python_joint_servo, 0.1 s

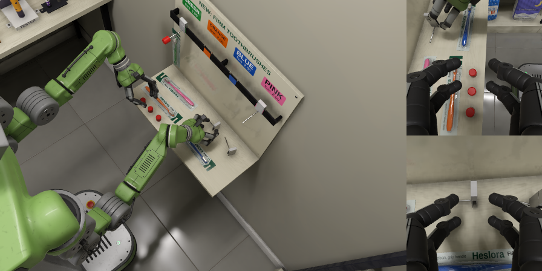R joints -15 -4 41 71 4 -73 130, 672 -105 59, 74 -7 -67, -7 -100 2, 40, tips 18 -28 147, 18 28 147, -18 28 147, -18 -28 147. L joints 11 -16 95 23 87 -122 41, 539 106 139, 13 -69 -72, -99 -7 -12, 36, tips 18 26 147, 18 -26 147, -18 -26 147, -18 26 147. Torso joints 744. Base. Camera 176 -468 1389, 32 24 -92, 76 -64 10
right.servo_j([-0.262, -0.077, 0.721, 1.233, 0.061, -1.277, 2.274])
right.gripper.move(0.040)
right.move_thumb(0.018, -0.028, 0.147)
right.move_index(0.018, 0.028, 0.147)
right.move_middle(-0.018, 0.028, 0.147)
right.move_ring(-0.018, -0.028, 0.147)
left.servo_j([0.188, -0.280, 1.655, 0.409, 1.520, -2.132, 0.713])
left.gripper.move(0.036)
left.move_thumb(0.018, 0.026, 0.147)
left.move_index(0.018, -0.026, 0.147)
left.move_middle(-0.018, -0.026, 0.147)
left.move_ring(-0.018, 0.026, 0.147)
torso.move(0.744)
base.move(0.000, 0.000, 0.000)

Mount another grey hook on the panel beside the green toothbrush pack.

right.servo_j([-0.241, 0.001, 0.661, 1.150, 0.046, -1.191, 2.235])
left.servo_j([0.188, -0.278, 1.654, 0.408, 1.520, -2.131, 0.713])
left.gripper.move(0.037)
